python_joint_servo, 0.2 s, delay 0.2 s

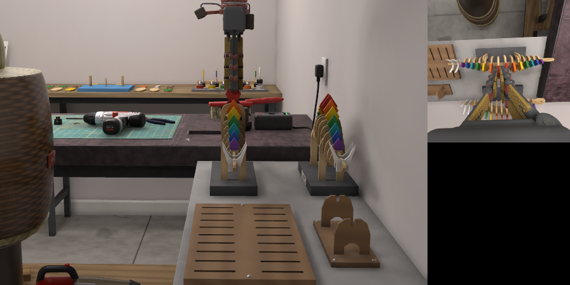R joints -20 24 25 88 0 43 22, 599 213 232, 0 0 -100, 3 100 0, 5. Torso joints 414. Camera 527 -1311 382, 2 98 -19, 100 -2 0
arm.servo_j([-0.356, 0.413, 0.445, 1.530, 0.003, 0.747, 0.384])
arm.gripper.move(0.005)
torso.move(0.414)

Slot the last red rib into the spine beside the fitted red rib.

arm.servo_j([-0.355, 0.429, 0.455, 1.526, 0.003, 0.725, 0.383])
arm.gripper.move(0.000)
